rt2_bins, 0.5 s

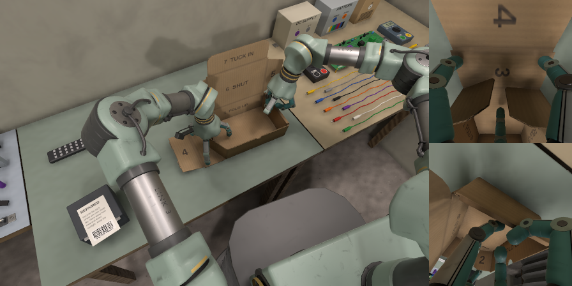R 553 -164 66, -2 23 -97, -99 -12 -1, 9, tips 0 0 146, 17 9 108, -16 10 108. L 527 69 20, 1 -9 -100, 81 58 -5, 132, tips 0 74 147, 64 -37 147, -64 -37 146. Base. Camera 93 215 763, 49 -18 -85, -34 -94 1

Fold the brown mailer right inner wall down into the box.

0 129 125 113 129 129 128 239 128 128 128 128 128 128 128 128 128 130 126 153 124 127 128 32 128 128 127 128 127 128 128 128 128 128 128 128
